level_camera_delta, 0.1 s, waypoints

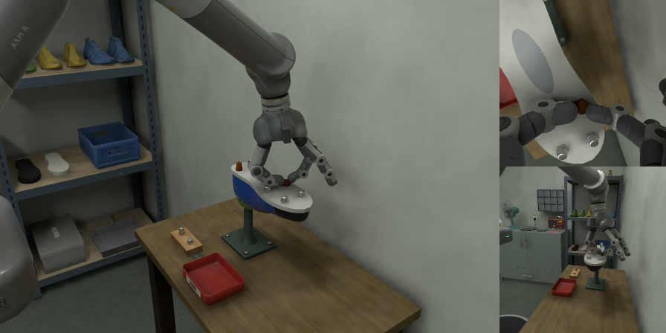R 85 419 840, 16 99 3, 97 -17 18, 8, tips 0 -18 159, 30 99 174, 0 14 161, -30 95 177. Camera 644, 0 41 91, 100 0 0

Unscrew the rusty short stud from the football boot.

R499501500500522501509t500495500i500505497m500506500r500504498
